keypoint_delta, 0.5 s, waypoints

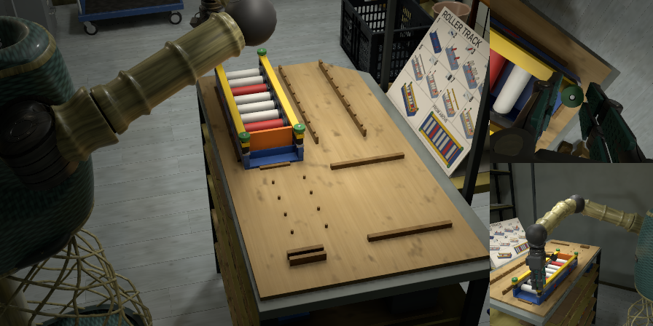R -130 867 1737, 0 100 0, -49 0 87, 35. Base. Camera 989, -3 60 80, 100 5 0

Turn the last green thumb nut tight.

R501500499525500535474500469 B500500500
